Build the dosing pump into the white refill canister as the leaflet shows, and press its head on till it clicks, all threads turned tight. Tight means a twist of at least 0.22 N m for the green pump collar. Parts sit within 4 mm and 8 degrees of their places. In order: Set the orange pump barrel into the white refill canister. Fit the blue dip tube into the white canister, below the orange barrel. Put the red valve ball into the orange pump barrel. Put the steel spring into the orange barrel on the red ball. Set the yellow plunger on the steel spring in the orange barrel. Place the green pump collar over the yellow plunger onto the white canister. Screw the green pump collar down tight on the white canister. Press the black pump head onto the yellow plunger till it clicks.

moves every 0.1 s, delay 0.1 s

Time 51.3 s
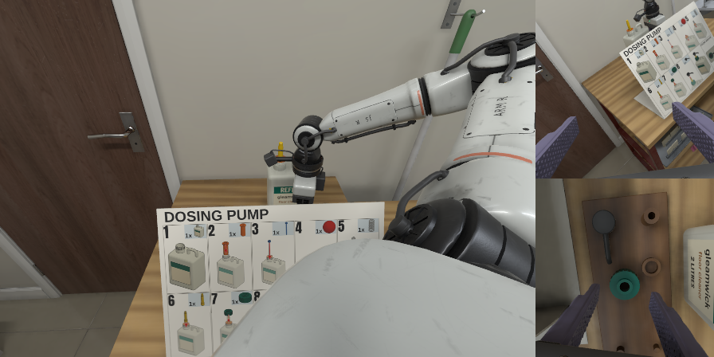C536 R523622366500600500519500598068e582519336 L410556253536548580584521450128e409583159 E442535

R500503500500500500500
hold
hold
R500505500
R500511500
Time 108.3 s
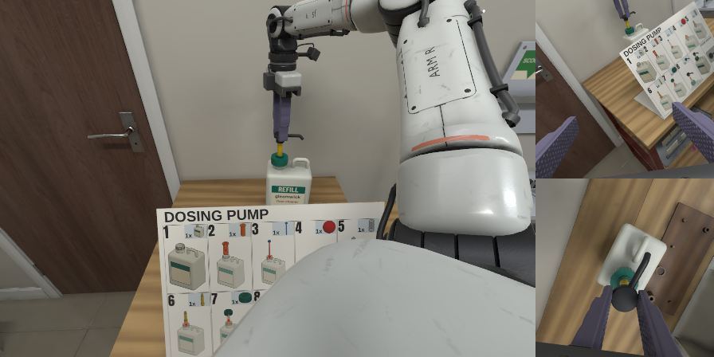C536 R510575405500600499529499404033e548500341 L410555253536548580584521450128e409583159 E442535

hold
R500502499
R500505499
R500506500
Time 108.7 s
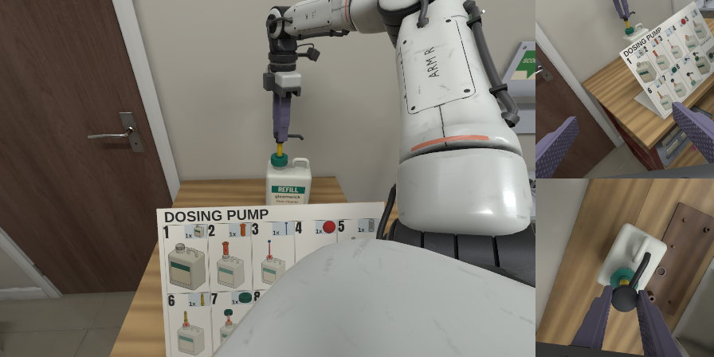C536 R510575405500600500529500404033e548500342 L410556253536548580584521450128e409583159 E442535

R500506500500500500523
R500504500
hold
hold
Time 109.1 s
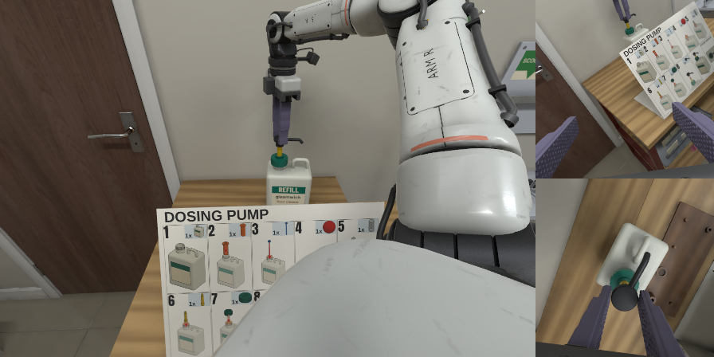C536 R510577405500600500529500404048e548500342 L410556253536548580584521450128e409583159 E442535

hold
hold
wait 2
R500495500
R500487499
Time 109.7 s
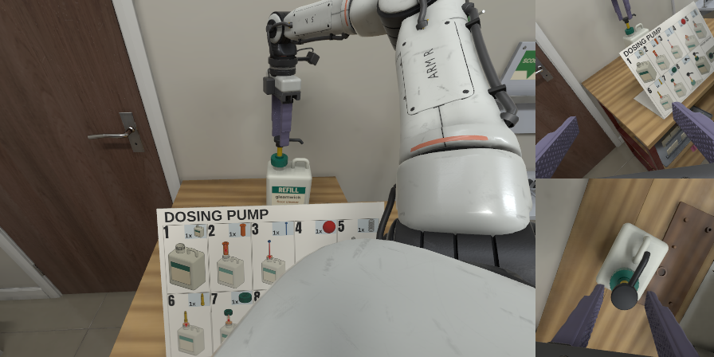C536 R510576405500600499529500404056e548500342 L410556253536548580584521450128e409583159 E442535

R500477497
R501470494
R503464488
R504462484
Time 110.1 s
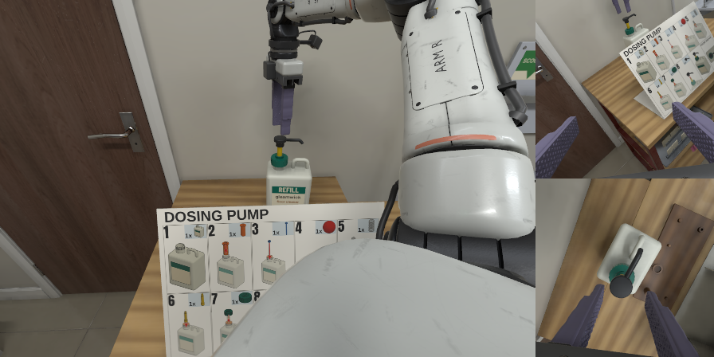C536 R510566403500600500529500404056e549497340 L410556253536548580584521450128e409583159 E442535

R504465483
R503471485
R502480490
R502488494
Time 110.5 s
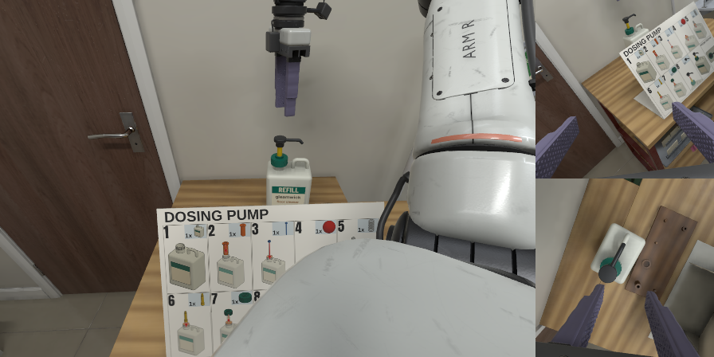C536 R512551396500600500529500404056e552490333 L410556253536548580584521450128e409583160 E442535

R501494497
hold
hold
hold
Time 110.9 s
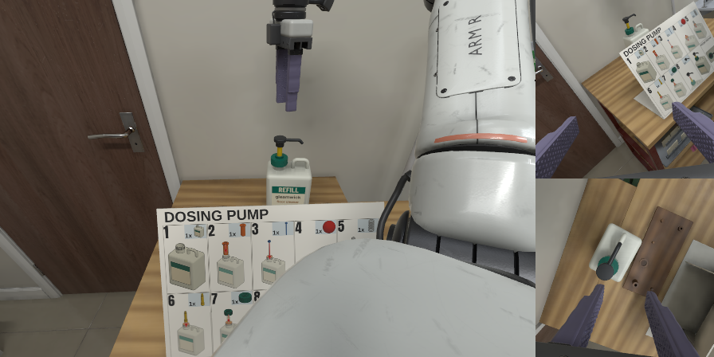C536 R512549396500600500529500404056e552489333 L410556253536548580584521450128e409583160 E442535

hold
hold
hold
hold
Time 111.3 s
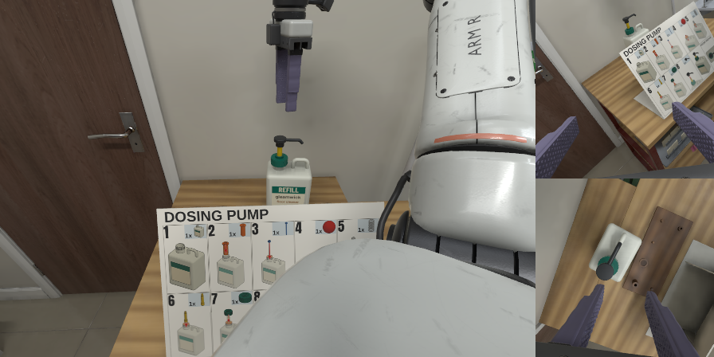C536 R512549396500600500529500404056e552489333 L410556253536548580584521450128e409583159 E442535

hold
hold
hold
hold
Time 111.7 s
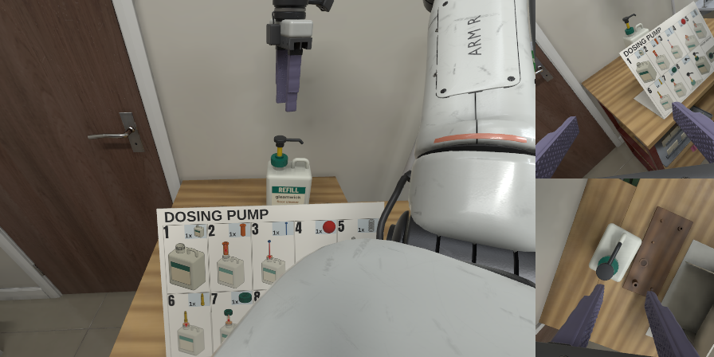C536 R512550396500600500529500404056e552490333 L410556253536548580584521450128e409583159 E442535

done
